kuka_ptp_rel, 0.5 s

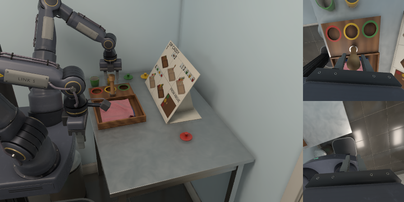R joints 25 -23 29 130 -9 71 10, 235 -228 272, 0 0 -100, -8 -100 0, 22. L joints 75 27 57 112 -52 56 -85, 358 404 122, 0 0 -100, 100 -7 0, 46. Torso joints 574. Base. Camera 325 -945 900, 15 81 -56, 99 -17 2

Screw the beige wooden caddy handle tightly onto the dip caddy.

R: PTP_REL {A1 0.01, A2 0.03, A3 -0.01, A4 0.06, A5 -0.02, A6 -0.09, A7 0.01}
L: PTP_REL {A1 -7.16, A2 -3.57, A3 -10.01, A4 -0.04, A5 5.36, A6 -3.64, A7 55.03}
